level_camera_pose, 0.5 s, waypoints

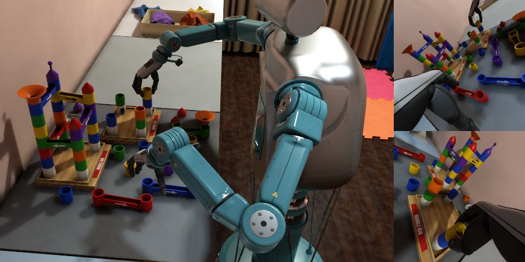R -165 796 1414, -1 100 0, -90 -1 -44, 30, tips 14 23 124, 21 68 125, 4 67 125. L -102 763 851, 0 100 0, 73 0 -69, 96, tips 15 12 123, 21 -106 124, 4 -106 125. Base. Camera 1663, 2 57 82, 100 -4 0
R459699603499600500410499456030t500500500i500500500m500500500 L475691463500600500573500431096t500500500i500500500m500500500 B500500500

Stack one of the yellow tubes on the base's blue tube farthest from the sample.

R459701604500600500410500456015t503526493i499483495m500490497 L474691463500600500573500431096
